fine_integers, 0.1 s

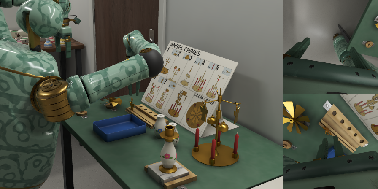R 537 -6 98, 0 0 -100, 80 -60 0, 17. L 390 366 202, 0 0 -100, 0 -100 0, 110. Base. Camera -239 -1266 636, 51 79 -35, 84 -54 1
53744,-566,9796,-28094,-14011,38,1657,38973,36618,20248,-31412,-14,2,11000,0,0,0

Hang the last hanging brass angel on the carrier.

53802,-552,9737,-27970,-14255,49,1657,38974,36614,20239,-31413,-14,-4,11000,-1,-6,1
